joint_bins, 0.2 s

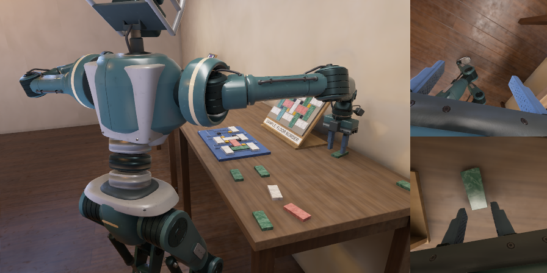R joints 98 62 -118 65 -77 73 26, 499 -510 37, 0 1 -100, -44 -90 0, 41. L joints 131 99 -118 127 -87 104 -90, 293 411 151, 0 0 -100, 86 -50 0, 110. Torso joints 400. Base. Camera -614 -585 485, 81 47 -36, 49 -87 -3

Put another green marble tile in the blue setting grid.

124 126 128 125 128 125 126 95 128 128 128 128 128 128 128 255 128 128 128 128
